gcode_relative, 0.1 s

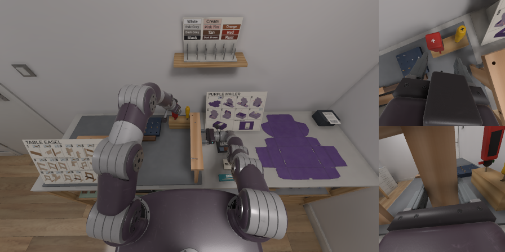R 532 -53 122, 1 100 -1, 100 -1 0, 70. L 645 78 259, 52 -10 -85, -48 -85 -20, 66. Base. Head -1 53. Camera 19 -2 922, 60 -1 -80, -2 -100 0

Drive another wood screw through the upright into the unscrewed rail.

T1 G91 G1 X0.0 Y0.0 Z0.0 A0.0 B0.0 C0.0 S59.4
T2 G91 G1 X-9.7 Y-2.3 Z1.1 A2.8 B-1.1 C-5.3 S61.2
